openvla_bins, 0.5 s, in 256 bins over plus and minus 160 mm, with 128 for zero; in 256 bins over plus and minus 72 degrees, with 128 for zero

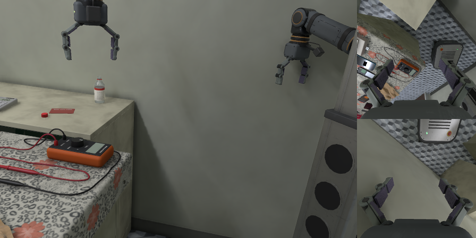R 411 -129 1058, -8 94 35, -89 9 -44, 106. L -236 -161 782, -8 94 35, 89 -9 44, 106. Camera 1102, 8 -93 -35

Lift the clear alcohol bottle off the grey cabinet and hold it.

128 128 128 128 128 128 255 125 116 142 132 128 130 188
